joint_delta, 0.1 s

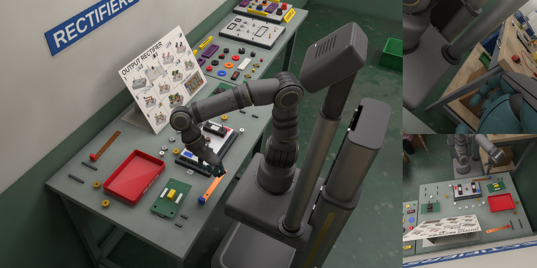R joints 76 2 115 109 25 98 -140, 221 212 150, 1 5 -100, -100 8 -1, 16, tips 14 19 90, 14 60 91, 5 36 62. Torso joints 421. Base. Camera -97 837 1032, 35 -62 -71, -87 -49 0

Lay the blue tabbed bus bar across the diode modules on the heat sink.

R258497249505506491475500t500500500i500500500m500500500
